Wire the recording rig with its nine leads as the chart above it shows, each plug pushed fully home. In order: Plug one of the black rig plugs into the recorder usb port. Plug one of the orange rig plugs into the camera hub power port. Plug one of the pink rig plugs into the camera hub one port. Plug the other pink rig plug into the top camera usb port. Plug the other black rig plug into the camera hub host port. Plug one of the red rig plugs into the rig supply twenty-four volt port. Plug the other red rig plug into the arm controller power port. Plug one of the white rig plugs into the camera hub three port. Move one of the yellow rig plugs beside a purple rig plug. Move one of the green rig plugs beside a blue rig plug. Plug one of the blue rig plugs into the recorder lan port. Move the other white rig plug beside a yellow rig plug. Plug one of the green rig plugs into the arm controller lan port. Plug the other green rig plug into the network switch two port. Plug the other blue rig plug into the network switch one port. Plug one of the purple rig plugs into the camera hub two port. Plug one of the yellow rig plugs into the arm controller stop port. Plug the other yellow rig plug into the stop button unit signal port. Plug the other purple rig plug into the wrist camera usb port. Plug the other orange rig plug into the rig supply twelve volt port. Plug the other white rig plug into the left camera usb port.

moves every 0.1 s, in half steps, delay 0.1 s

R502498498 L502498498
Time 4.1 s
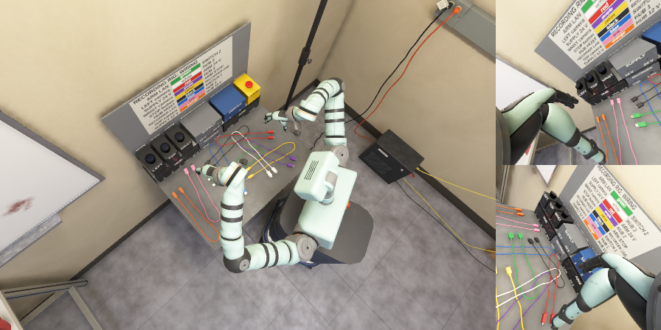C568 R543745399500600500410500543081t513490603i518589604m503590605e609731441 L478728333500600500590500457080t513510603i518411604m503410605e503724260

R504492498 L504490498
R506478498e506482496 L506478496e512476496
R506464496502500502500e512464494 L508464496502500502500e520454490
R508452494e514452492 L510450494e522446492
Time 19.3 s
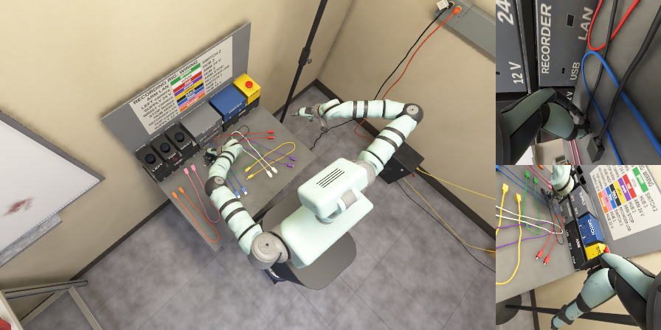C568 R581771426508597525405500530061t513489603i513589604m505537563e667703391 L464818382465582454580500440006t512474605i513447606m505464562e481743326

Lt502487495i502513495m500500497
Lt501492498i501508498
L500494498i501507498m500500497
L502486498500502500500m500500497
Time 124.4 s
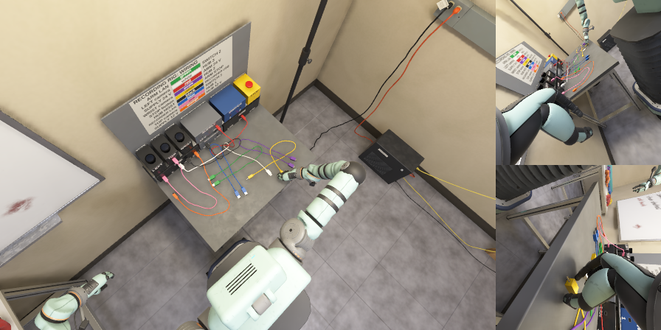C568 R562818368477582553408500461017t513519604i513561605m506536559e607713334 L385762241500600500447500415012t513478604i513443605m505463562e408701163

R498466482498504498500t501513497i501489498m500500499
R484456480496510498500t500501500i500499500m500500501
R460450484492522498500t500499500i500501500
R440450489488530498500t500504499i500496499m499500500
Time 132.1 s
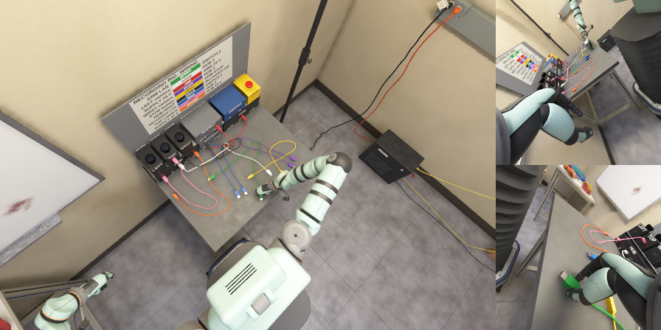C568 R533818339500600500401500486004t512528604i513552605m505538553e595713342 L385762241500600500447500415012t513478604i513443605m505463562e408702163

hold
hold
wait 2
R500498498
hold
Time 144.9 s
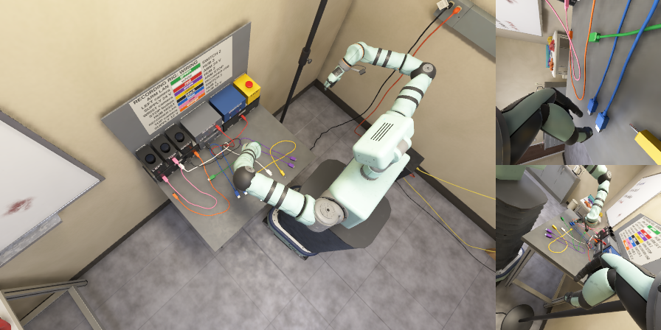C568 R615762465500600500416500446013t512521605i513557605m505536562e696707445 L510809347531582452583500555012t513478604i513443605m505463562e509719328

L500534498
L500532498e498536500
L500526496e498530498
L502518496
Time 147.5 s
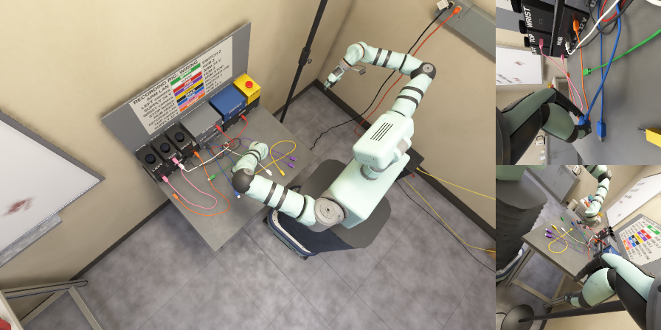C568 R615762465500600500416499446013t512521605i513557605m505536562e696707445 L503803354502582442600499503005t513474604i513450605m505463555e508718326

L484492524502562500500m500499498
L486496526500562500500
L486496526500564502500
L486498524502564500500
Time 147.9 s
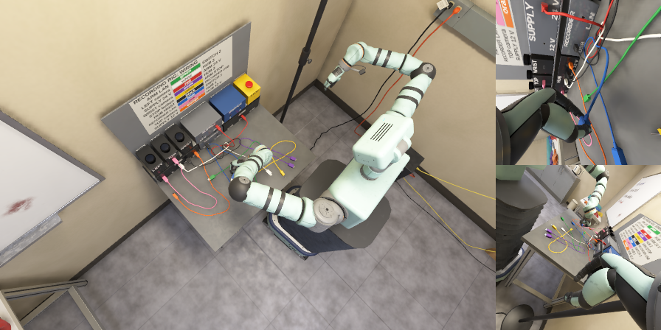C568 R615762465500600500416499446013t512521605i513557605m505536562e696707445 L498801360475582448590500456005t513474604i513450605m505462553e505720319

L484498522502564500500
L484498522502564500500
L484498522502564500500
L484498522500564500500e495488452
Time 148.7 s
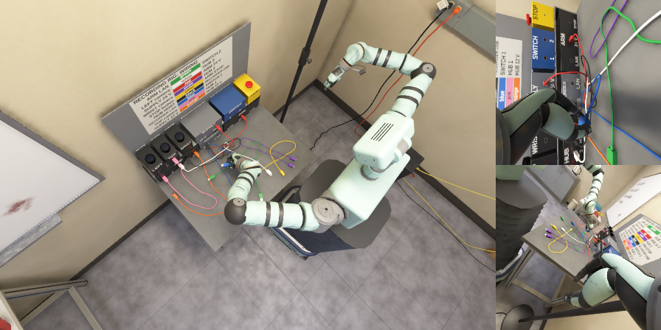C568 R615762465500600500416500446013t512521605i513557605m505536562e696707445 L490801374443581492513500401005t513474604i513450605m505462552e502719298

L478506542502564498500e502494504
L481508546500564498500e500502516
L483508548500564498500e500508530
L489514554502558498500
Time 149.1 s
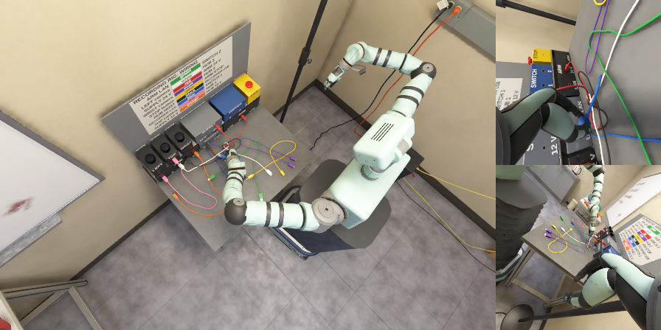C568 R615762465500600500416500446013t512521605i513557605m505536562e696707445 L486803385446582519466499406005t513474604i513450605m505462552e502717298

L493510560502550498500
L503518562500542498500
L511516564500532500500
L509516554502522500500
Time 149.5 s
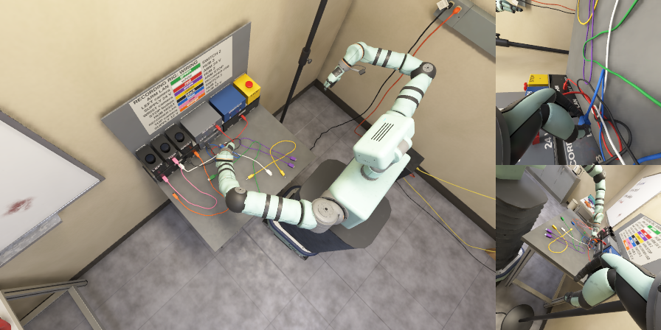C568 R615762465500600500416500446013t512521605i513557605m505536562e696707445 L486807401458582539432500426005t513474604i513450605m505462552e503724313

L502516538502514500500t502483494i503518493
L496514522
L494510510
L496504502
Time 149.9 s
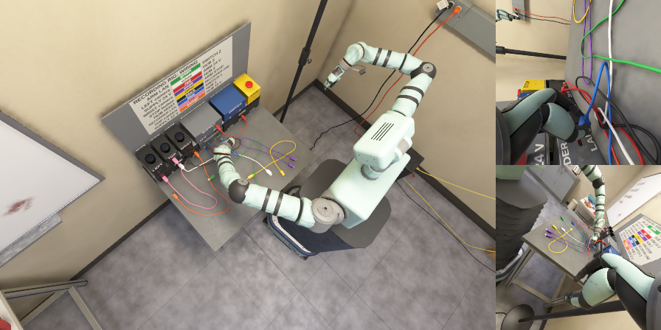C568 R615762465500600500416500446013t512521605i513557605m505536562e696707445 L486810407460582542428500431005t513474604i514450606m505462552e505729319

hold
hold
hold
hold
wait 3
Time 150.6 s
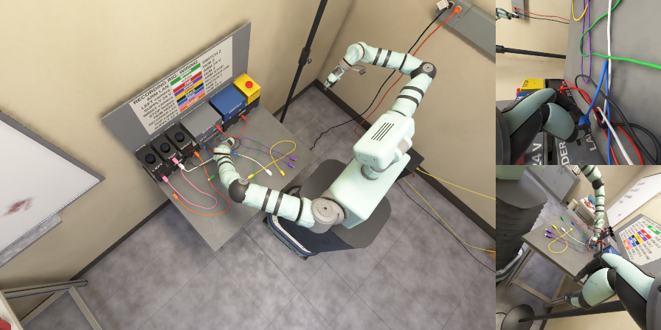C568 R615762465500600500416500446013t512521605i513557605m505536562e696707445 L485811408460582542428500431005t513474604i515450606m505462552e505730320

L500498498500502500500
hold
hold
L494496504
L486494512502500500500
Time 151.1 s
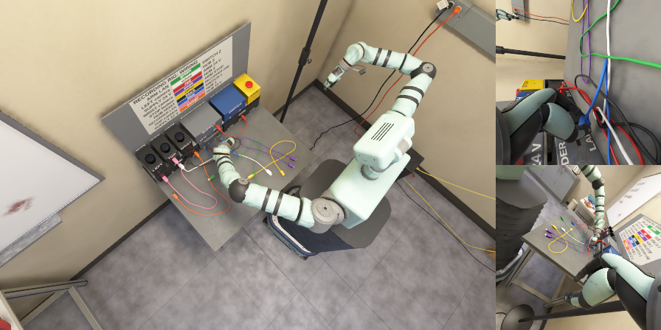C568 R615762465500600500416500446013t512521605i513557605m505536562e696707445 L485811408461582542427500431005t513474604i515450606m505462552e505730320

L482494514
L482496514502500498500
L486496512
L492496510
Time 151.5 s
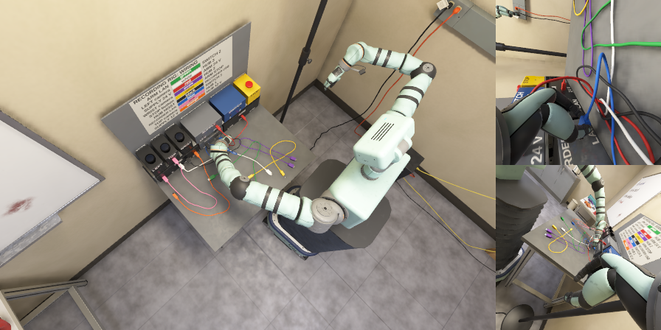C568 R615762465500600500416500446013t512521605i513557605m505536562e696707445 L481811412462582543427502431005t513474604i515450606m505462552e507733324

L496498508
L498498506
hold
hold
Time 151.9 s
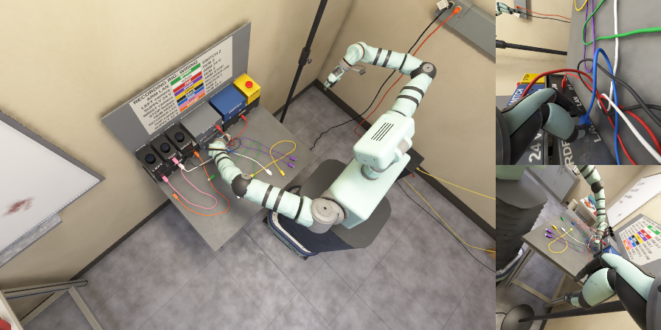C568 R615762465500600500416500446013t512521605i513557605m505536562e696707445 L480811413462582543427502431005t514474604i515450606m505462552e508734326

hold
L494498506t501478492i503522490m500500501
L488498510t503468484i505531481
L486498508t504464481i507534478
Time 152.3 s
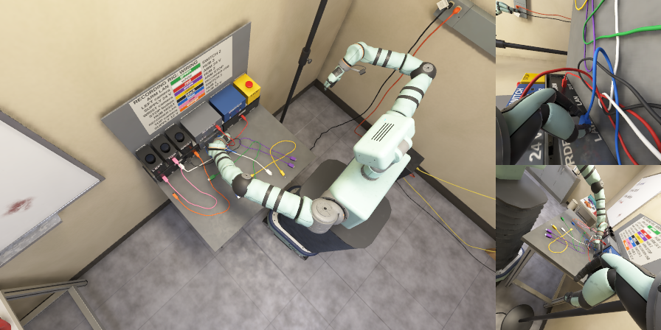C568 R615762465500600500416500446013t512521605i513557605m505536562e696707445 L480811414462582543427502431005t514474604i514450606m505462552e508735327

L484498506t503464481i508534478
L482498506
L480500506
L486500504500500502500
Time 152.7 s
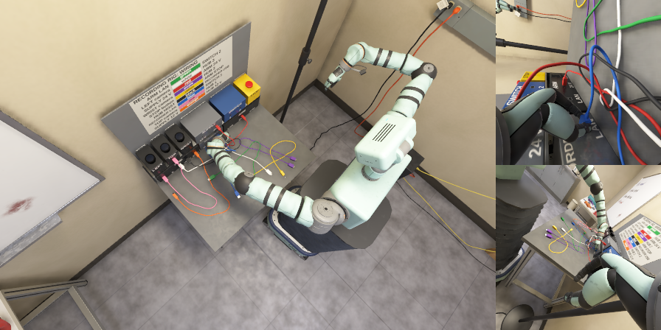C568 R616762465499600500416499446013t512521605i513557605m505536562e696707445 L478811415462582543427502432004t515473604i514451605m505462553e510737330

L490498502
L496498500
L502498496
L502498496
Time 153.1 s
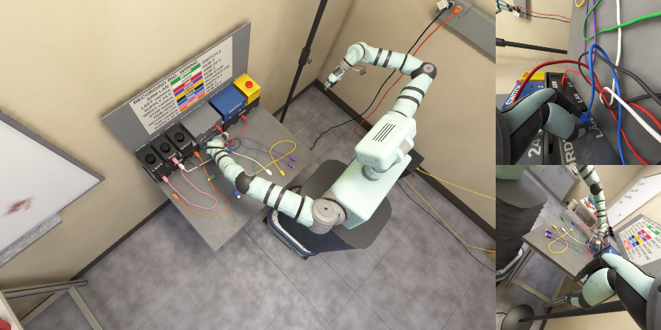C568 R616762465500600500416499446013t512521605i513557605m505536562e696707445 L478811415462582543427502432004t515473604i514451605m505462553e510737330

hold
hold
L500496498t503472487i506527485
Lt501490497i502510497
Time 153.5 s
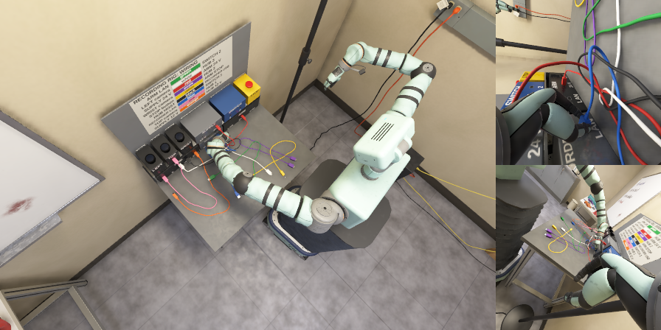C568 R615762465500600500416500446013t512521605i513557605m505536562e696707445 L479811415461582543427501432004t514473604i513451605m505462553e509736329

Lt500501500i500499500
Lt500501500i500499500
Lt500501500i500499500
Lt500502500i500499500
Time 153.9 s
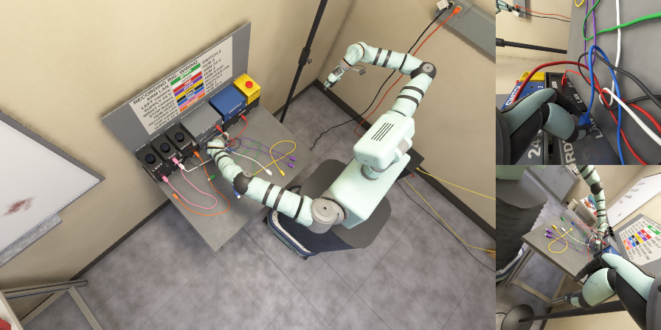C568 R615762465500600500416500446013t512521605i513557605m505536562e696707445 L479811415461582543427501432008t514476604i513448606m505462553e509736329

Lt499505500i499495500m500500501
Li499494500m500500502
Lt499502500i499496500m500501503
Lm500501507
L502494496t499499500
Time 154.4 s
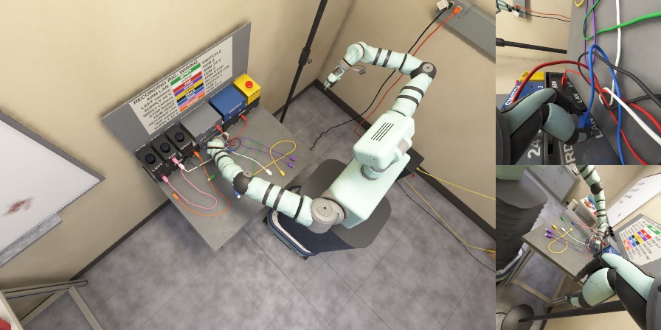C568 R615762465500600500416500446013t512521605i513557605m505536562e696707445 L479811415461582543427501432014t513480604i513443606m505462555e509736329

L506486492m500499503
L510476484m500500502
L514470472500498500500
L514468460500496500500
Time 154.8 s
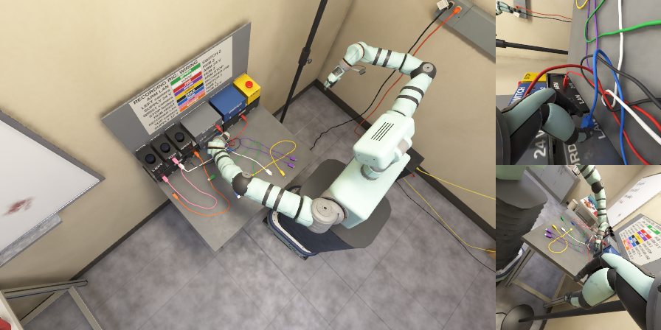C568 R615762465500600500416499446013t512521605i513557605m505536562e696707445 L480808414461582543427501432014t513479604i512442606m505463560e508733326

L511472442500492500500m500500501
L509478428498488500500m500500501
L511482422498488498500
L517484422500490498500
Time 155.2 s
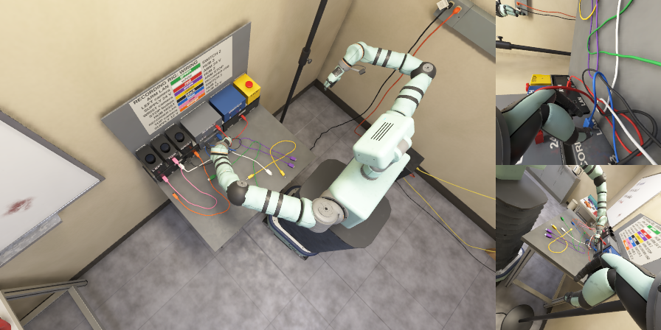C568 R615762465500600500416499446013t512521605i513557605m505536562e696707445 L482803403458582540432500427013t512479604i512442606m505463562e504723314

L535490430498494498500
L557496439496500498500
L571502445496506496500
L581508451496508494500
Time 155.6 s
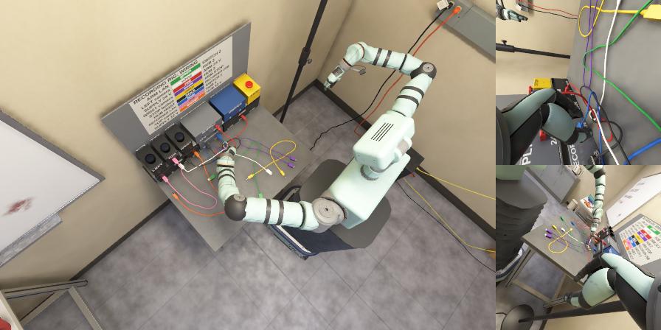C568 R615762465500600500416500446013t512521605i513557605m505536562e696707445 L489801388457583536436500423013t512479604i512442606m505464562e502717300

L592506461498506496500
L598502469498504498500
L602500473498504496500
L604498475498504496500
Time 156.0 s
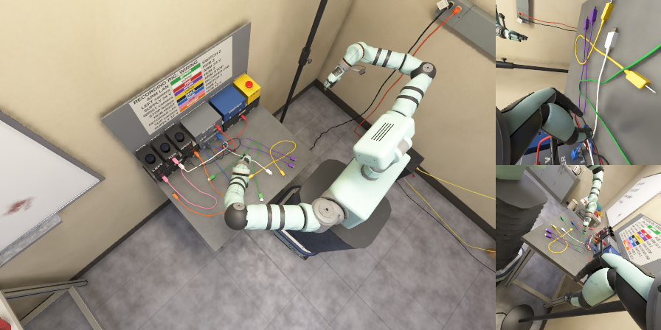C568 R615762465500600500416500446013t512521605i513557605m505536562e696707445 L509803379460585536433500426013t512479604i512442606m505464562e503715293

L600500477498504498500
L594504479498504498500
L582512479
L570518479498502498500
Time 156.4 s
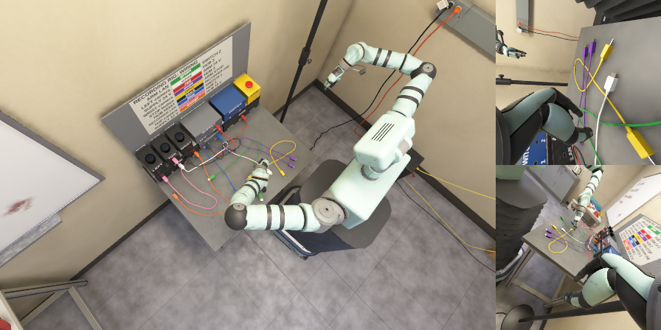C568 R615762465500600500416500446013t512521605i513557605m505536562e696707445 L531804374462586535431500428013t512479604i512442606m505464562e502718294

L554518481498504498500
L538514486
L520506492
L506500496
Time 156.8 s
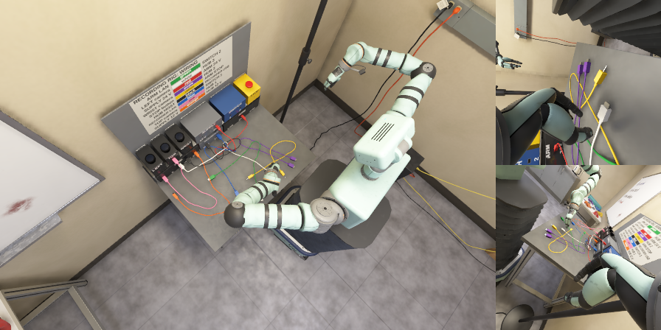C568 R615762465500600500416500446013t512521605i513557605m505536562e696707445 L543808370464586535430500429013t512479604i512442606m505464562e502725297

hold
hold
L502514498500494498500
L502532498500488498500e498536508
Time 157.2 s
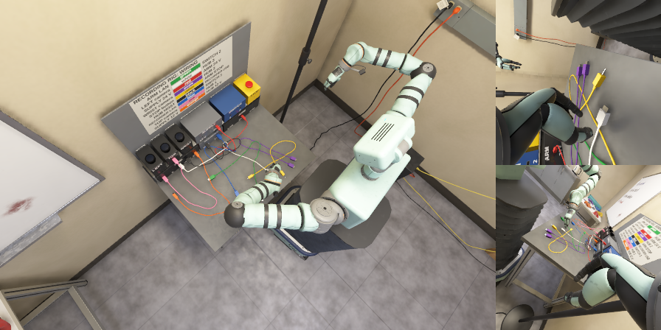C568 R615762465500600500416500446013t512521605i513557605m505536562e696707445 L544809370464587535430500429013t512479604i512442606m505464562e502725297

L502534498502490500500
L502530498502494502500
L502524496500496500500
L502518496
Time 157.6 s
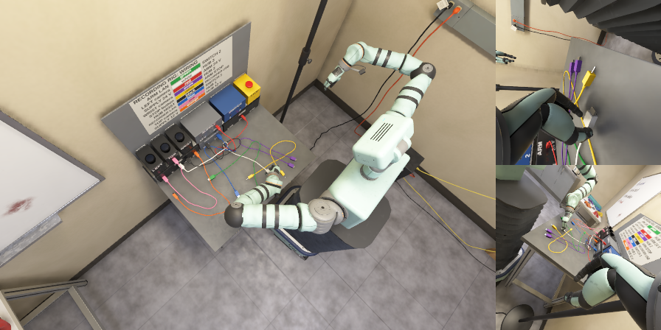C568 R615762465500600500416500446013t512521605i513557605m505536562e696707445 L544816370462587533435500424013t512479604i512442606m505464562e502733298

hold
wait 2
Lt500497500i500505500
Lt501495500i501507500
L500498498t500495500i501507500
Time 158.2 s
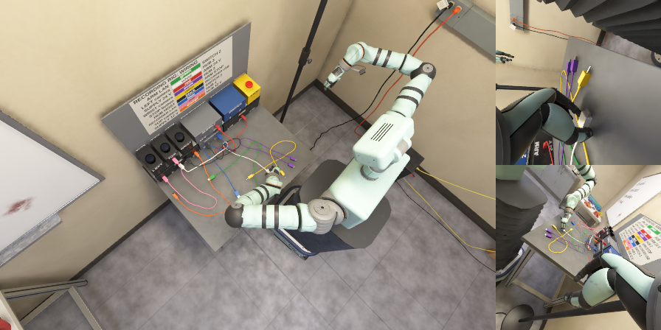C568 R615762465500600500416500446013t512521605i513557605m505536562e696707445 L544818370462587532435500424012t512478604i512443606m505464562e502736298

Lt500496500i501508499
Lt500499500i501505499
Lt501494498i502509497m500500499
Lt501487496i502514495m500500497
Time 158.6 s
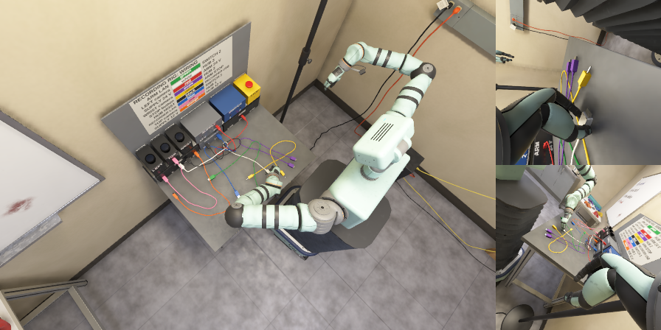C568 R615762465500600500416500446013t512521605i513557605m505536562e696707445 L544818370462587533435500424007t513475605i513448606m505463562e502736298

Lt502482494i503518493
L500496498t501485495i502515494m500500497
L498486496500502500500t501487496i502513495m500500497
L492474492500506500500t501493498i501507498
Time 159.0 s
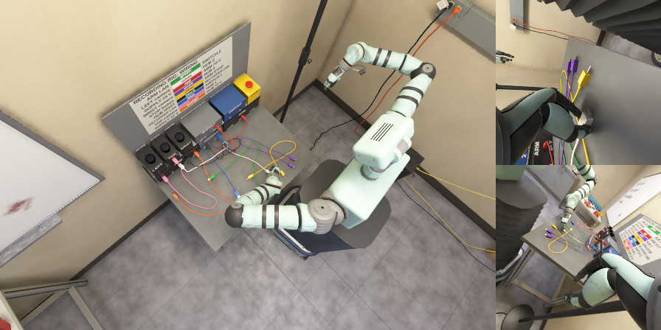C568 R615762465500600500416500446013t512521605i513557605m505536562e696707445 L544818370462587532435500424005t513474604i513450605m505463559e502736298

L476468480500520500500m500500497
L456466469500534500500t501492498
L436472459500546500500t501490497i502510497m500500498
L423482453500554500500t501488497i502511496m500500498
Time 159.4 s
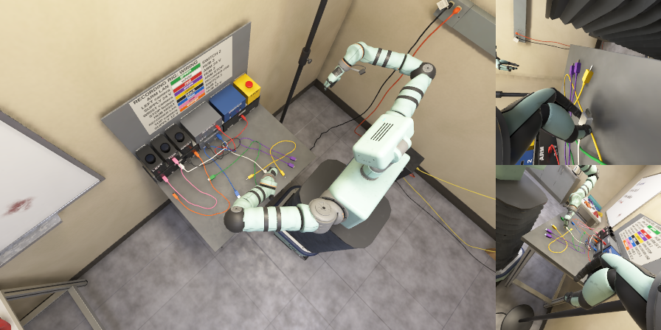C568 R615762465500600500416499446013t512521605i513557605m505536562e696707445 L539812366467587538425500434006t513475604i513450606m505463556e502725291

L417492455500552500500t501487496i502513495m500500498
L416502461500544500500t501485495i502515494
L418510467498536500500t502483494i503516494m500499498
L426516471498532500500
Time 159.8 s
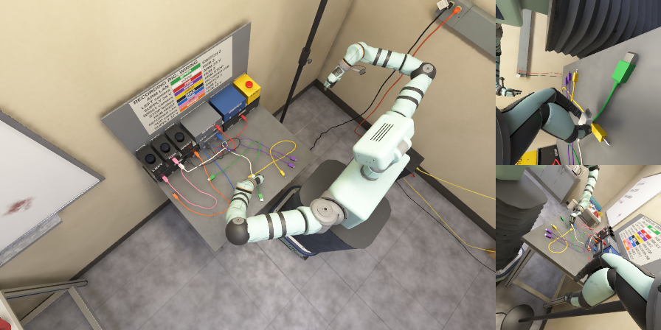C568 R615762465500600500416500446013t512521605i513557605m505536562e696707445 L520811357485586548405500469005t513474604i513450605m505463554e504719281

L448522481500524500500t502483494
L470526488500514500500i501517493
L486524494t502486495i500515494
L496518498t502492498i500510497
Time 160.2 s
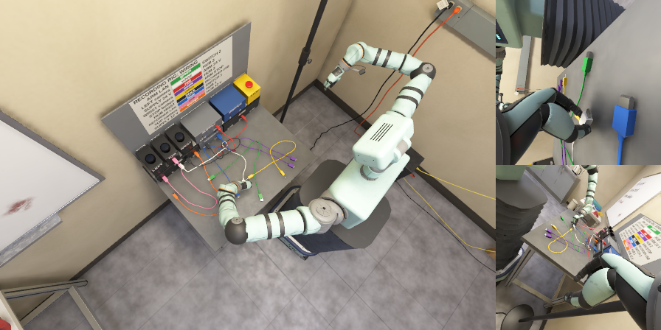C568 R615762465500600500416500446013t512521605i513557605m505536562e696707445 L511815353493586550401501484005t512473604i514450606m505462552e503722283

L500510498t502493498i501507497
Li501507498
L502498498
Li501508498
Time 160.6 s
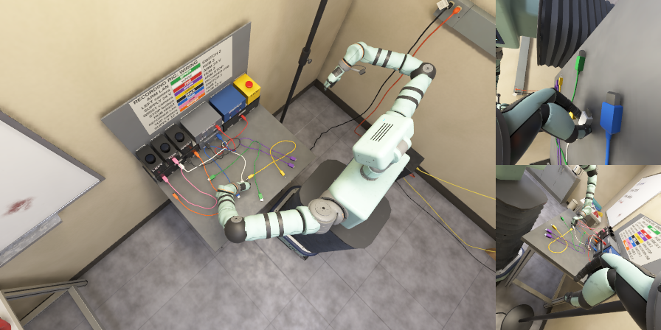C568 R615762465500600500416500446013t512521605i513557605m505536562e696707445 L510818353493586550401501484006t513474604i513449605m505462552e503725284

Lt501495499i501506498
Lt500498500i500502500
Lt500501500i500499500
Lt500501500i500499500
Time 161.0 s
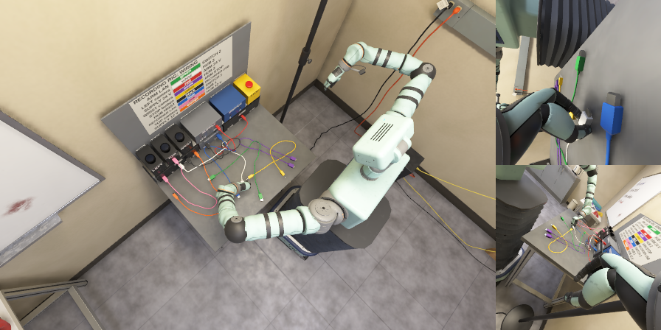C568 R615762465500600500416500446013t512521605i513557605m505536562e696707445 L510818353492586550401501484006t513475604i513449606m505462552e503724284

Lt500502500i500498500
Lt500502500i500497500
Lt501503500i500496500
Lt501503500i500495500
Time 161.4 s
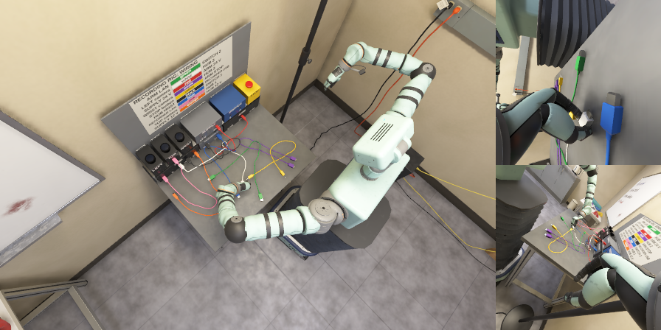C568 R615762465500600500416500446013t512521605i513557605m505536562e696707445 L510818353492586550401501484009t513477604i513447606m505462552e503724284

hold
hold
L500496498t500502500i499498500
L502486492
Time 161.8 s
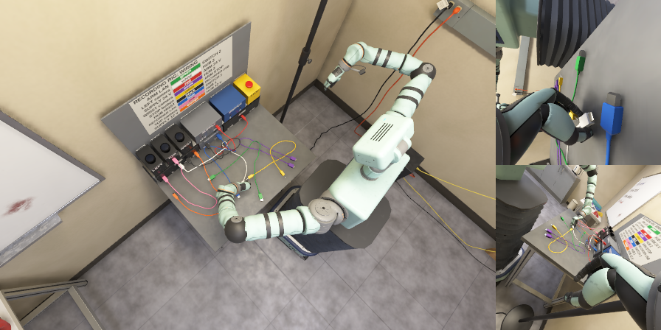C568 R615762465500600500416500446013t512521605i513557605m505536562e696707445 L510818353492586550401501484014t513479604i513443606m505462552e503724284

L504476486t500500499i500499500m500501502
L506470484500492500500t500498500i501501500m500501506
L506468482500482500500m500502506
L508474486500466500500i500501500m500501506
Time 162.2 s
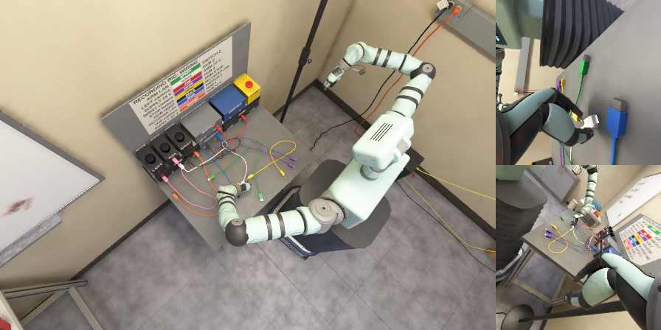C568 R615762465500600500416500446013t512521605i513557605m505536562e696707445 L511814351491587549402500481014t513480604i513442606m505463555e504721280

L512482492502452500500m500500502
L512486494502442502500m500500502
L512486496502438502500m500500502
L512486498502438500500
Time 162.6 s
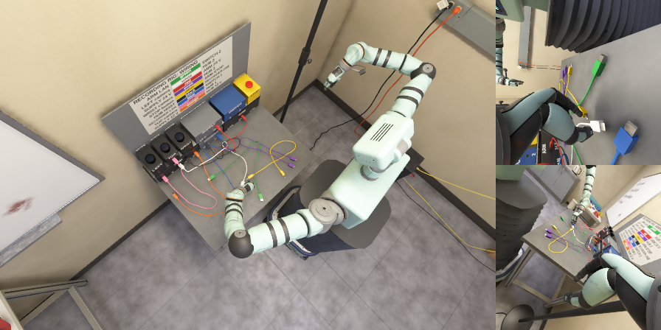C568 R615762465500600500416500446013t512521605i513557605m505536562e696707445 L512810349472586542417500444012t513478604i513442606m506464560e508718268

L512486498502440500500
L512486498502438502500m500499501
L512488498502438504500
L512488498502438504500
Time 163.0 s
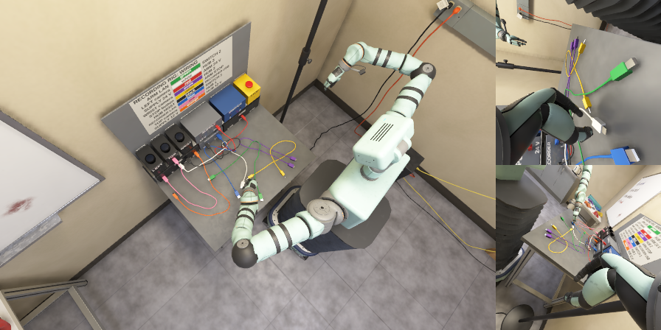C568 R615762465500600500416500446013t512521605i513557605m505536562e696707445 L514808348457586527447500415012t513478604i513443606m506464561e510720264

L510486500502438502500e488528522
L510486500500438502500e482532538
L510488500500440504500e481540546
L510490500500444502500e475520568
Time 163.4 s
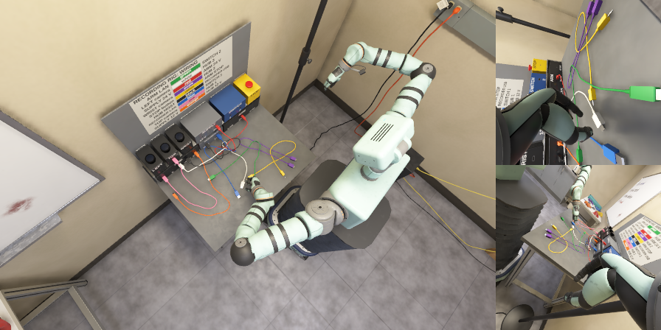C568 R615762465500600500416500446013t512521605i513557605m505536562e696708445 L516805347448585505491500400012t513478604i513443606m506463562e508727267

L510492502500450502500e467470620
L508492500498450504500e474448650
L510488498498444504500e487472630
L518490494498440504500e497514600
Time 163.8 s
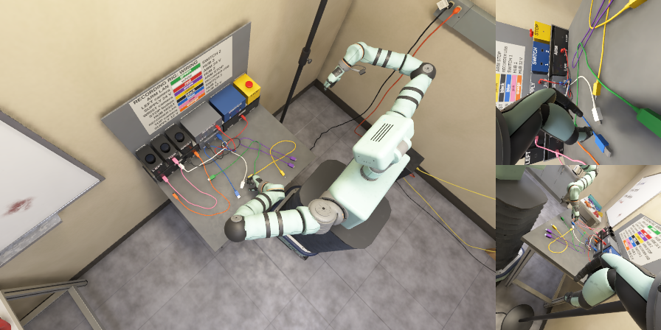C568 R615762465500600500416500446013t512521605i513557605m505536562e696707445 L518804346450585484531500405012t513478604i513443606m506463562e502724289

L524494490498438504500e503530590
L528498488498436502500e511518598
L526500490496436502500e519496604
L522502492496438502500
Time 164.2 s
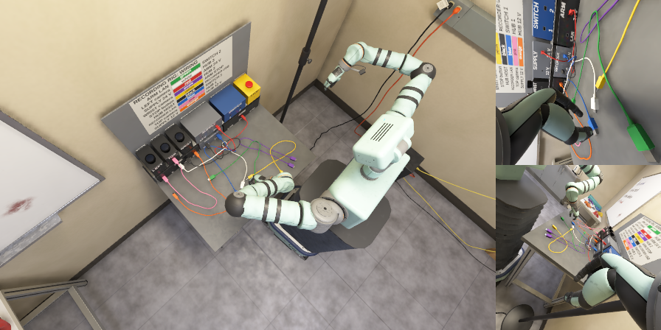C568 R615762465500600500416500446013t512521605i513557605m505536562e696707445 L523803343462584462571500429012t513478604i513443606m506463562e502727309

L522506492496438502500e533460598
L518508492496436500500e559420619
L512508494498434502500e571410613
L512506496500434502500e559442575
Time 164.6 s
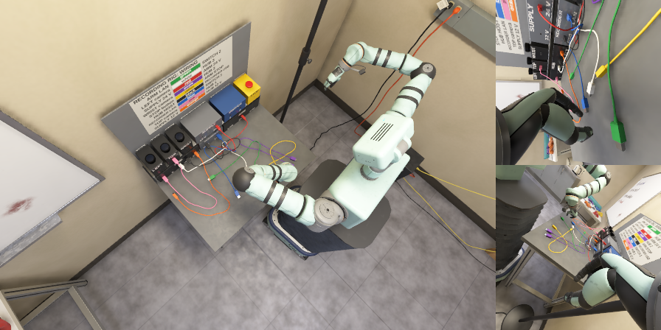C568 R615762465500600500416500446013t512521605i513557605m505536562e696707445 L528805341483583446595499469012t513478604i513443606m506463562e511717331

L512508494500436500500e536472542
L510510494500442498500e520488522
L506508494500452498500e508498510
L504504496500466500500e502500504
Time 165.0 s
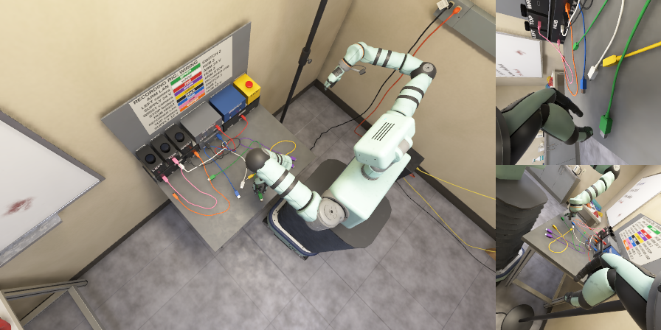C568 R615762465500600500416500446013t512521605i513557605m505536562e696707445 L531808339509582444599500515012t513478604i513443606m506463562e519709343

L504502496500484500500
hold
hold
hold
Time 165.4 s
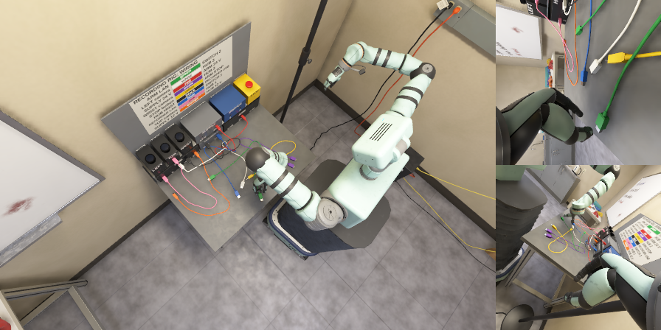C568 R615762465500600500416500446013t512521605i513557605m505536562e696708445 L532808339517582445595500530012t513478604i513443606m506463562e520709343

L500516498
L500532498e504528514
L502534498e506530516
L502532498e504528512
